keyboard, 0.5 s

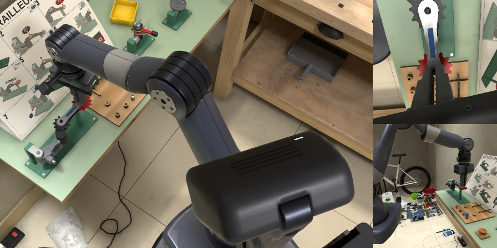R -227 1023 642, 0 100 -1, -92 0 39, 6. Base. Camera 1147, 5 87 49, 100 -6 0

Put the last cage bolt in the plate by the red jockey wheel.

> s1 e64 x6
